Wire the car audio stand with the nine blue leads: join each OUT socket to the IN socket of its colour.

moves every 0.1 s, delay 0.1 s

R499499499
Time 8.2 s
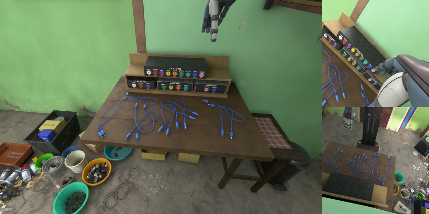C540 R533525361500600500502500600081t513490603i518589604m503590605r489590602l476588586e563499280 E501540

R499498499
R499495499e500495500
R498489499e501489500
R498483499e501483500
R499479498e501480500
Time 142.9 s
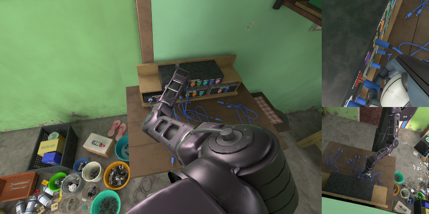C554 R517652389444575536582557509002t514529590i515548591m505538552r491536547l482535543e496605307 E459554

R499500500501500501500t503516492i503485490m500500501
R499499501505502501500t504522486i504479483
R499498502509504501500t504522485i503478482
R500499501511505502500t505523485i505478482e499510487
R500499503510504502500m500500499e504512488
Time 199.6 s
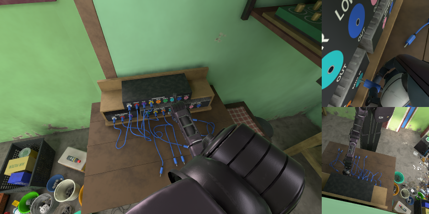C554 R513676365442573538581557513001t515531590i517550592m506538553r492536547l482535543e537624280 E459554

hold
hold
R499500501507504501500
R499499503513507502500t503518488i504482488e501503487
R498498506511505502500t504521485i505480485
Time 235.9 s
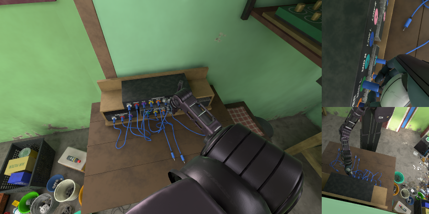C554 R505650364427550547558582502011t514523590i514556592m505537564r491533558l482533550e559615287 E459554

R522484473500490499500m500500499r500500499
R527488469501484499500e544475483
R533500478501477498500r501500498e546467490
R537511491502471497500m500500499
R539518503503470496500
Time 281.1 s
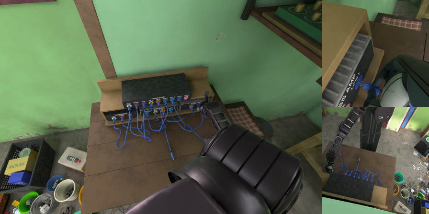C554 R556676373449572546585549518003t516527590i515546592m505538552r492536547l482536542e561615283 E459554

R498499502501501501500t503518490i504484489m500500501r500500501l500499501
R498498503503503502500t503525483i505478480
R498498506504503502500i505477480
R497498510t504526482r499501499
R496497513501501500500
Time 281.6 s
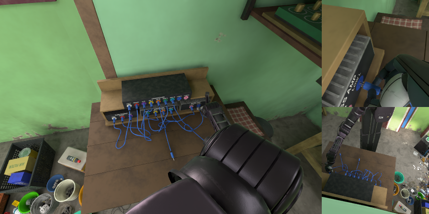C554 R556676374449570550585550517002t516527590i515546593m505538553r492536548l482535543e560616283 E459554

R495497516
R495498515
R496499513t504524483i506476479l500501499
R497500506
R499500500
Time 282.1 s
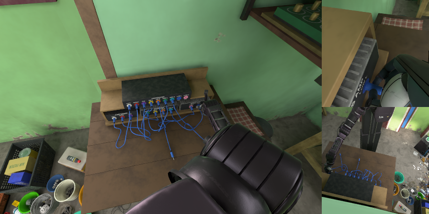C554 R556676378449570550585550516002t514528590i515546593m505538553r491536547l481535543e559615287 E459554

R500500498
R500501498
Rt504525482m500500499
hold
hold
Rt504523485i506478481m500500501r500500501l500499501
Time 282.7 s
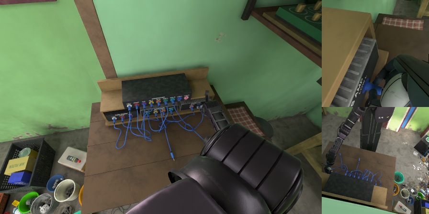C554 R556676376449570551585550517002t515528591i515546593m505538552r491536547l481535543e560615284 E459554

Rt502513492i503489490m500499504r501498502l501499503
Rt500501499i500503498m500501506r500499505l501499504
Rt500495501i499509499m500499508r500499505l501499504
Rt499495501i499510500r500499503
R499501499t499495501r500500502
Rt499497499i499502500m500500502r500500502l500500501
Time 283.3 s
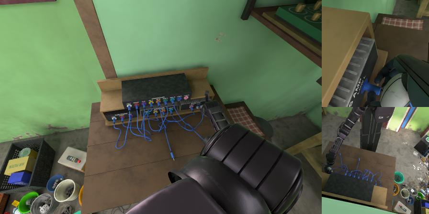C554 R556676376449570551585550517011t514523591i515556591m505536561r492534552l482534547e559615284 E459554

Rt500500499l500500501
Ri500499500r500500502l500500501
Rr500500503l500500501
Rt500501500
Rr500499503
R502494495500499500500
R507485487500498500500m499500500
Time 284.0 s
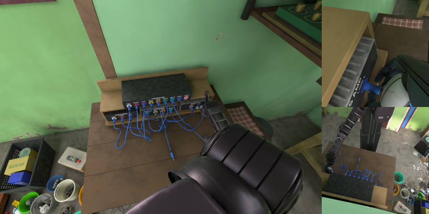C554 R556676375449570551585550517010t514523590i514555591m505537562r492534556l482534549e560615283 E459554

R511480478500493500500l501499501
R513480469500485499500r500500499e537482472
R510485469500476498500e542474477
R506491474501469497500e540469489
R502495482501466496500e534467501
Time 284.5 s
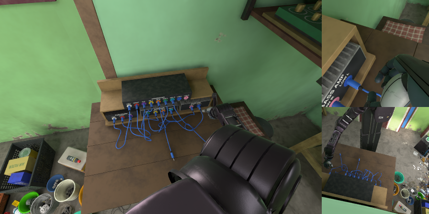C554 R561668363440571536579548538010t514523590i514555591m505536562r492533556l482533550e577606272 E459554

R500497486501465495500
R499498488501465495500
R498499488502465495500
R497499488503465496500
R497499488503464496500
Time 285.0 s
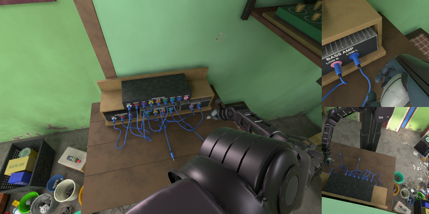C554 R561667354435576499547541578010t514523590i514555591m505536562r492533556l482533550e587592278 E459554

R497499489504464497500
R495499490504465498500
R495499490505465498500
R495499489505464498500
R495500488505464498500
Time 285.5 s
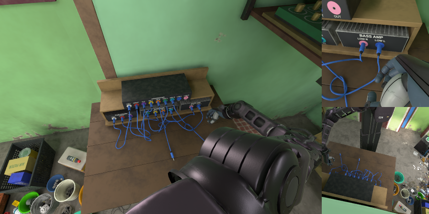C554 R560667348450580468493533594010t514523590i514555591m505536562r492533556l482533550e585593282 E459554

R495501488505464499500
R495501488506465500500
R495500488506465500500
R496500488505465501500
R496500488505465501500
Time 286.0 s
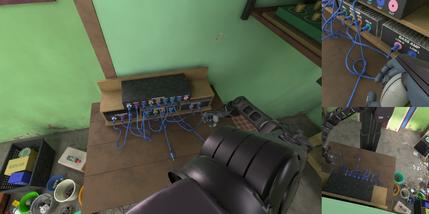C554 R559668341476585452439525575010t514523590i514555591m505536562r492533556l482533550e582595288 E459554

R495501487505465502500e495494519
R495501486504464503500e497488522
R496501486504465503500e497487524
R496501487504465504500e494488522
R497501486503465504500e493489521
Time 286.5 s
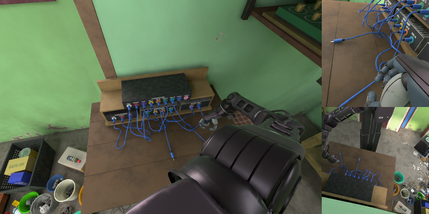C554 R558668335500588452407518532010t514523590i514555591m505536562r492533556l482533550e580591296 E459554

R497502486502465504500e492491520
R496502486502465505500e491493518
R496502486501465505500e490495517
R496503485501465505500e491494515
R497505485500465505500e490496514
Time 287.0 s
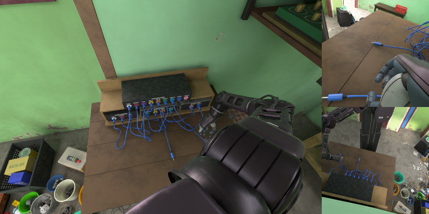C554 R558670329520590462404510472010t514523590i514555591m505536562r492533556l482533550e577586305 E459554

R497507485499466505500e488499513
R497508486498469505500e487502511
R498511489498474504500e487505507
R498514491499480503500e487509505
R498513494499487502500e489509503
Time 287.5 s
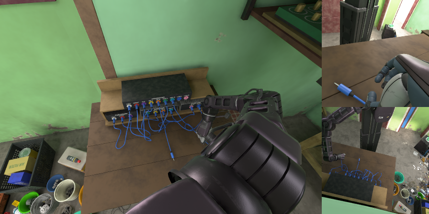C554 R557675322530592476436501423010t514523590i514555591m505536562r492533556l482533550e570586312 E459554

hold
hold
hold
hold
R507501495499507498500
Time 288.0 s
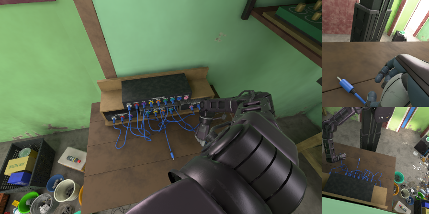C554 R557677322530593478443500418010t514523590i514555591m505536562r492533556l482533550e569587312 E459554

R516502491497513495500e502499498
R521504488496516494500
R520507489496516495500
R513512491497511497500
R507515495498506498500
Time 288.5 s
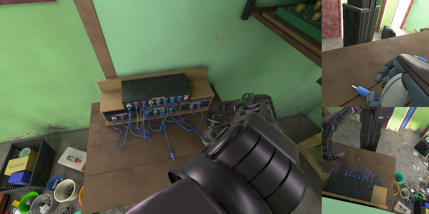C554 R566681317531589465425500434010t514523590i514555591m505536562r492533556l482533550e569590310 E459554

R501515498
R499513499
hold
R499502499
hold
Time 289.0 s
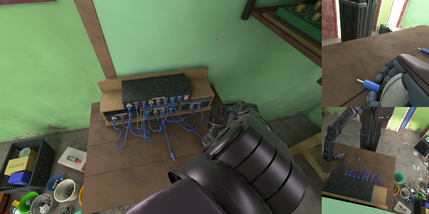C554 R566686316530588464424500435010t514524590i515555591m505536562r492533556l482533550e563597309 E459554

hold
Rt500505500i500495500m501500500
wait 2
Ri501495500
hold
Rt500499499i500498499r500500499
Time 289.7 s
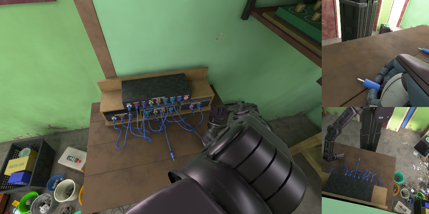C554 R566686316531588464424500435003t515528590i515550592m506536562r492533556l482533550e563597309 E459554

Rt501506497i501493496m500500498r500500498l500500499
Rt501511495i502489494m500500497r500500497l500500498
Rt500507498i501493497
Rt501505498i501495498m500500497r500500497l501500498
Rm500500497l501501498
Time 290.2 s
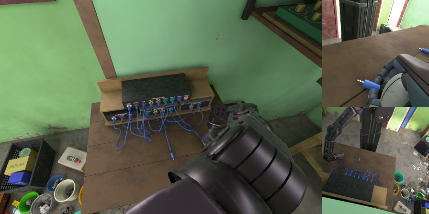C554 R566686316531588464424500435002t515528590i515548591m506536560r492533553l482533548e563597309 E459554

Rr500500498
Rm500500497r500500498l500500498
hold
Rm500500497r500500498l500500498
hold
R499498499
R498491500501501500500m500501499r500501498l500501499
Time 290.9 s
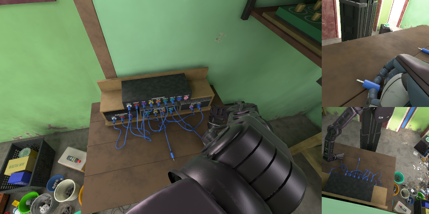C554 R566686316531588464424500435002t515528590i516548591m506537554r492533549l482534544e563597309 E459554

R496482502502503499500
R491473507504509496500
R485468511505516494500
R479469516507522491500t500506498i501494497r500501499l500501499
R474474520508526489500t500508497i501492496
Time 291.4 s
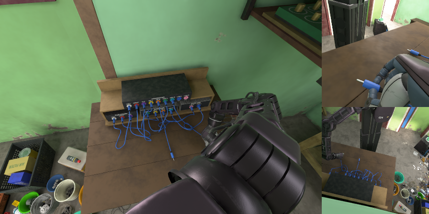C554 R562675320531588465415509448002t515528590i516548591m506537553r492534548l482535543e575581311 E459554

R473479521507529488500t500506498i501494497
R475483520505531489500r499501500
R479487517503532490500t501507497i501493496
R482489516502533490500t502509496i502491495
R484490514501534491500t502510495i502490494
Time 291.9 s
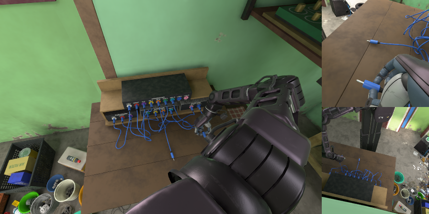C554 R551666329529586459405529492002t514528590i515548591m506537553r491535547l482535543e578572313 E459554

R486490512500533492500t501512495i502489494
R487491511499534493500t502513494i502488493
R489492510498534494500
R490493509498534495500
R490493509497534495500
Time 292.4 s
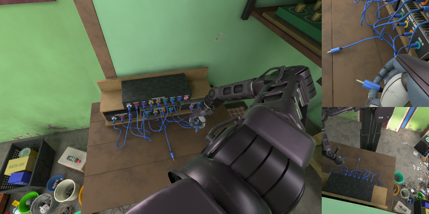C554 R543661336510582444425543550001t515529590i515547591m506537553r491536547l482535543e579564314 E459554

R491493508497534495500
R491493508496535496500
R492494507496534497500
R492494507496535498500
R492495506496535498500
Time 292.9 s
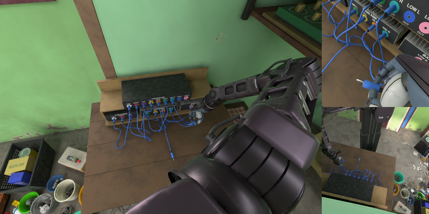C554 R539658340480579442468551580001t515529590i515547591m506537553r491536547l482535543e580559314 E459554

R493494505495535499500
R492495505495534500500
R493495505495534500500t501510494i502490494
R492495505495535500500t501506497i501494497r500501499
R492495505496535501500t501505498i501495498
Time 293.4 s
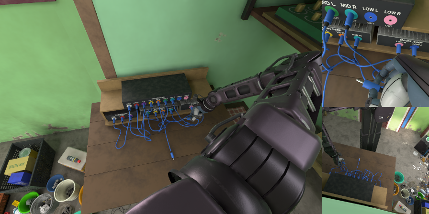C554 R534655344450575457518558579002t515528590i517547591m506537553r491536547l482535543e581556314 E459554

R492495506496535501500i500495497
R492495506496535502500
R491495507496536503500
R490496508497535503500
R490496511497535503500
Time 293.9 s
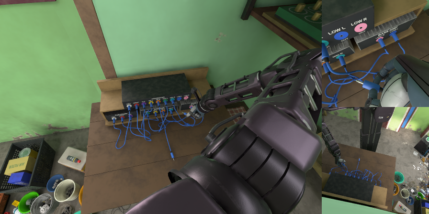C554 R530653348430570489557564551002t515528590i516548591m506537553r491536547l482535542e581555314 E459554

R490496512497533504500
R491497511498526503500
R493499509499517502500
R494499509500513502500e500512498
R493500509500512502500e502518494
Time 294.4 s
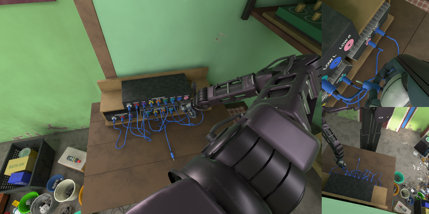C554 R526651355428567519570569520002t515528590i516548591m506537553r491536547l482535542e580560314 E459554

R495500509499511501500e505523489
R496500515500510501500e502526490
R496501516500508501500e499524493
R495500511
hold
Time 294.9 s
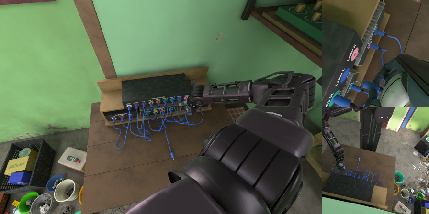C554 R524652362431566530571571507002t515528590i516548591m506537553r491536547l482535542e580571310 E459554

hold
hold
hold
hold
R500502504
R499503507
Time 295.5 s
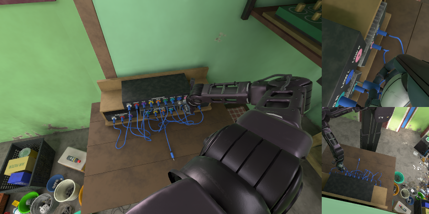C554 R524652363431566531570571507002t515528590i516548591m506537553r491536547l482535542e580572310 E459554

R499503508
R498500505
R499499502
R499497501
R499496501
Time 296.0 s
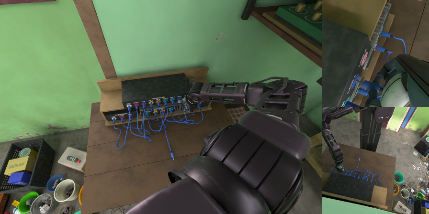C554 R524653365431566531570571507002t515528590i516548591m506537553r491536547l482535542e579574310 E459554

hold
R498498502
R498500503
Rt502506497
R498500502t503508497i501493497
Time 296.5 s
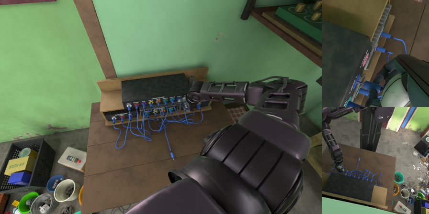C554 R524652366431566531570571507002t514528590i516548591m506537553r491536547l482535542e579574311 E459554

Rt502509496i502491495
Rt502510495i502489494
Rt502512495
Rt502510495
Rt502506498i501494497
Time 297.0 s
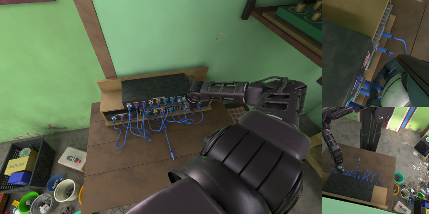C554 R524652366431566531570571507001t513529590i515547591m506537553r491536547l482535542e579574311 E459554

Rt502508497i502492496
R500500495t502510496i502490495
R501500491t502508496i501491495
R500500492t501505498i499494497
Ri500494497
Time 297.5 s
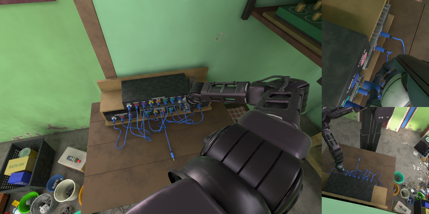C554 R524652364431566531570571507002t514528590i515547591m506537553r491536547l482535542e580572310 E459554

hold
hold
R500503499505500501500e503506494
R500505499509500502500
R500504498507500502500
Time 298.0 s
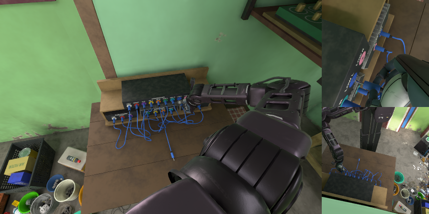C554 R524653364430563535570571512002t514528590i516548592m506537553r491536547l482535542e581574308 E459554

hold
R499500500501501500500
hold
hold
hold
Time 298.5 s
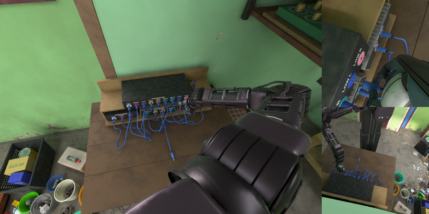C554 R524653364430561537569571513002t514528590i516548592m506537553r491536547l482535542e581575308 E459554

R499499500501500500500e501506495
R499499501502500500500e501508494
R499500503502500500500e501508494
R498500504e499507497
R498498503e500505497
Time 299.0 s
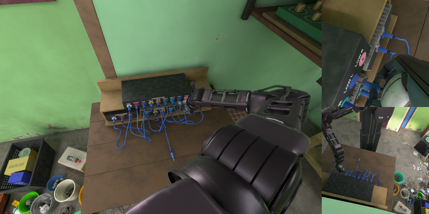C554 R524654366430560538569571515002t514528590i516548592m506537553r491536547l482535542e581578306 E459554

R499497501e501504496
R499497500e501504496
R499497500e501504496
R498499501e500505497
R498500502e499507497
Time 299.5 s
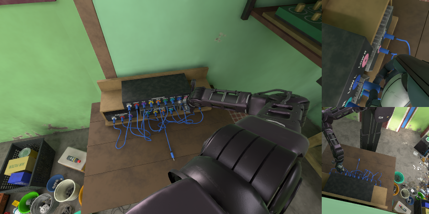C554 R524652366430560538569571515002t514528590i516548592m506537553r491536547l482535542e581580304 E459554

Re499505498
hold
Rt502507497
Rt502506498
hold
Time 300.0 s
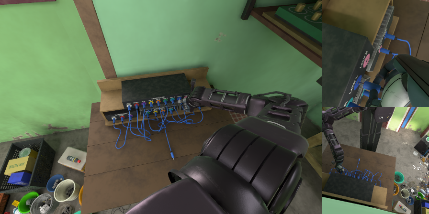C554 R524652367430560538569571515002t514528590i516548592m506537553r491536547l482535542e581582304 E459554

R498499501500502500500t502509496i502491495r500500501
R497499501501506500500t502512494i502489493e497514492
R496498502501509500500t502513493i501488492e494523488
R496497502501510499500t503516492i501485491e492526487
R496497505501508499500t504518490i502483489r500500499e491522491
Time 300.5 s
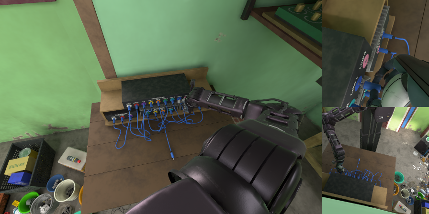C554 R523652367435560546570571508001t513529590i517548591m506537553r491536547l482535542e579589300 E459554

R495497509t505520488i503481486e490516497
R496498512500502500500t505522486i504479484e490511501
R496498513t506524484i505477482e491508503
R496498513e492508502
Re493508500
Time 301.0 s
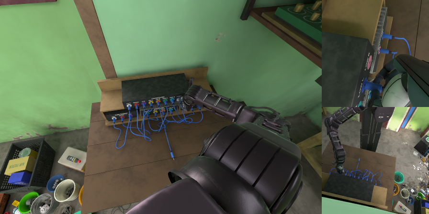C554 R522652371437561548571570504000t511530590i515548591m506537553r491536547l482535542e575595300 E459554

R497499505
R499500500e500506492
R500500497e501506491
hold
hold
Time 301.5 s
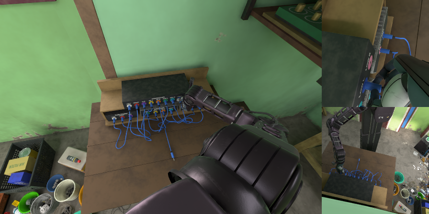C554 R523652369437560548571570505000t512530590i516547592m506537553r491536547l482535542e575598295 E459554

Rt506521486i505480485m500501499
Rt504517490i503483489m500501498r500501499l500500499
Rt504512494i503487493
hold
Rt503511494i502489494m500499501r500499501l500500501
R498500499t502505497i501496497m500499505l501499504e498504497
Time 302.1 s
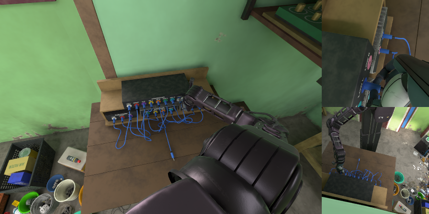C554 R523652369437560548571570505002t513529591i515547592m506538551r492537546l481535541e575598295 E459554

Rt502497499i500505499m500500507r500498505l501498507e497505496
Rt501495500i498508500m500499506r500498508l501498505
Rt501494501i498508500m499500505r500498508
Rm499500504r500499506l500500501
Rt500499500i499501500m500500502r500500504l500500501
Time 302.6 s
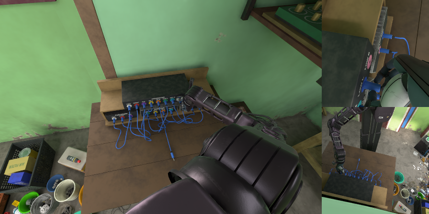C554 R523652369437560548571570505010t514523591i514556592m505537559r492533554l482533548e574599294 E459554

Ri500499500m500500502r500501503l500500501
R499501500m500500502l500500501
Rm500500503l500500501e498505497
Rm500500503
Rm500500503
R502496495500499500500r499500500
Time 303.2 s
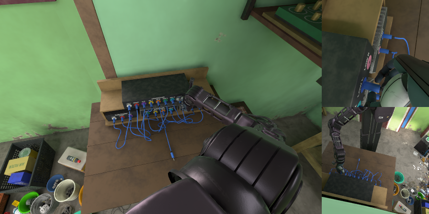C554 R523652369437560548571570505010t514523590i514555592m505536562r492534557l482533550e574600294 E459554

R508488487500498500500m500501503
R513482479501493500500m500501501r500500499
R515481471501485499500m500500499r500500498
R511483471500477498500
R505486477500470496500r500500499
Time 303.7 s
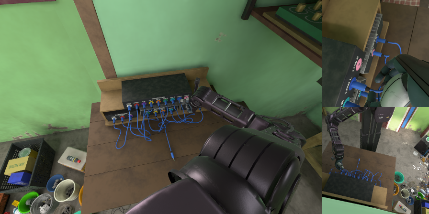C554 R528645359431561539570570515010t514523590i514555592m505537563r491534556l482533550e585590287 E459554

R499489486501466495500
R496492490502465495500
R495492492502465496500e508469514
R495492492503465496500e504478512
R494492492504465496500e501487509
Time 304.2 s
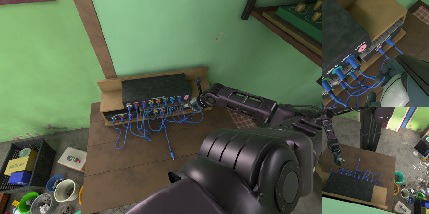C554 R528640351425566497554564555010t514523590i514555592m505536563r491534556l482533550e591576291 E459554

R494493492504465496500e499492508
R493493493504464497500e497497508
R493494493504465497500e496497509
R492493493505464498500
R492493493506464498500
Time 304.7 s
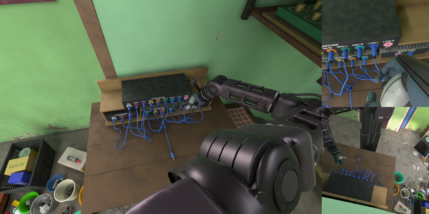C554 R526637347443572460514557581010t514523590i514555592m505536563r491534556l482533550e590573296 E459554

R491494492506465499500
R491496491506465500500
R491497490506465501500
R491498490506465501500
R491500489506465502500e491490517
